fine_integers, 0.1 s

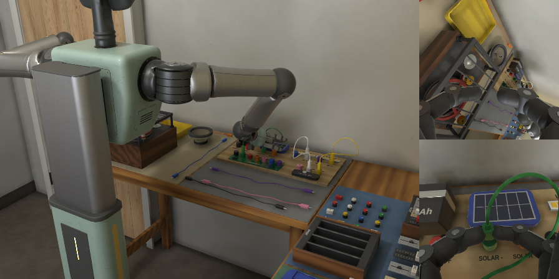R 696 -229 60, 85 -1 -53, 0 -100 2, 6, tips 0 -13 129, 23 89 140, 0 10 131, -23 78 145. L 481 344 288, 57 -44 -69, 46 -53 71, 15, tips 0 18 129, 23 -102 129, 0 -15 130, -23 -103 129. Base. Camera -916 -975 849, 77 49 -40, 53 -85 -3
69613,-22870,5969,27306,139,15173,603,0,-1329,12889,2303,8884,14014,0,1044,13087,-2303,7779,14473,48088,34450,28787,22169,9094,5048,1528,0,1771,12888,2303,-10236,12917,0,-1527,13002,-2303,-10270,12868,0,0,0

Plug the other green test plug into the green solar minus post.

69626,-22819,4808,27303,150,15180,0,0,-346,12351,2303,8915,14027,0,-556,12144,-2303,7795,14461,48071,34470,28782,22167,9092,5048,1499,0,1772,12894,2303,-10236,12907,0,-1505,12969,-2303,-10356,12801,-10,11,3
